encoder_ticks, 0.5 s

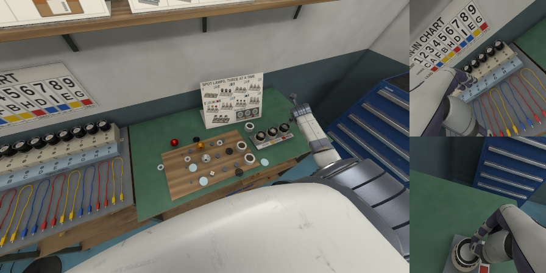R joints -2 46 17 74 11 -66 93, 435 -720 110, 35 -3 -94, -18 -98 -3, 0, tips 15 40 124, 17 52 125, 7 44 68, -10 42 60, -22 40 55. L joints -13 64 43 122 71 -90 13, 412 470 400, 0 0 -100, -100 0 0, 96, tips 15 12 123, 21 -106 124, 4 -106 125, -13 -107 122, -28 -104 102. Torso joints 845. Base. Head -22 55. Camera 117 -27 746, 53 -21 -82, -37 -93 0
2026,2569,2237,2895,2169,1302,3102,0,15,40,124,17,52,125,7,44,68,-10,42,60,-22,40,55,1895,2776,2541,3435,2856,1021,2192,96,15,12,123,21,-106,124,4,-106,125,-13,-107,122,-28,-104,102,845,0,0,2048,1798,2674

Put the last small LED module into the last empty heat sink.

1903,2534,2255,3090,2155,1258,3130,6,15,32,124,16,62,125,7,44,73,-10,41,63,-21,39,58,1895,2776,2541,3435,2856,1021,2192,96,15,12,123,21,-106,124,4,-106,125,-13,-107,122,-28,-104,102,845,0,0,2048,1799,2673
